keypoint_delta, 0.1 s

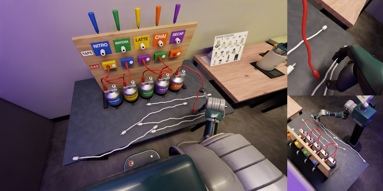R 427 627 304, -12 99 10, 93 7 37, 56, tips 15 11 124, 24 82 126, 6 82 125, -10 40 66, -21 39 60. Base. Head -16 56. Camera 720, 0 83 56, 100 0 0

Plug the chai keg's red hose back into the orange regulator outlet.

R522523496469483534470497525t500501501i500500500m500500500r500500501l500500500 B500500500
